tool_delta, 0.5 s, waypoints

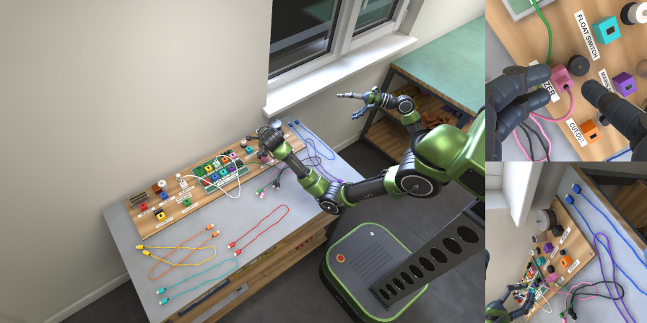R 479 971 1064, -70 62 36, 63 77 -11, 126, tips 0 -75 145, 12 74 146, -12 74 146. L 65 1066 886, -14 96 22, -4 -23 97, 25, tips 0 22 146, 12 -21 147, -12 -20 147. Base. Camera 1995, -1 79 61, 100 2 0

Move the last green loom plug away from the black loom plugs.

R500500500t500500500i500500500m500499500 L518455484470567501499t500500500i500500500m500500500 B500500500
